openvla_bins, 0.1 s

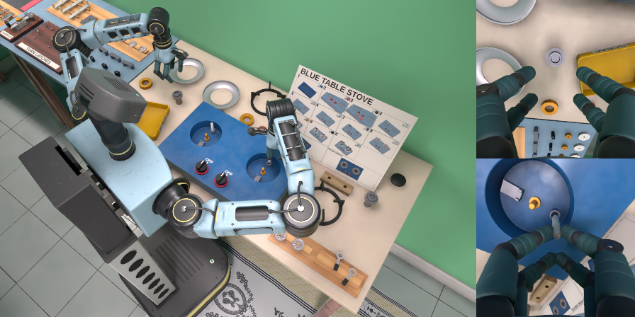R 124 -18 1197, 3 52 85, 11 -85 51, 5, tips 19 -9 131, 19 12 131, -19 6 130, -19 -6 130. L -246 -317 1331, 3 53 85, -48 75 -46, 45, tips 19 31 131, 19 -30 131, -19 -30 131, -19 30 131. Base. Camera 1120, -3 -53 -85

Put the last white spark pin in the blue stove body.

128 130 131 129 128 128 0 128 128 128 128 128 128 128 128 128 128 128 128 128 128 128 128 128 128 103 128 128 128 128 128 128 128 128 128 128 128 128 128 128 128
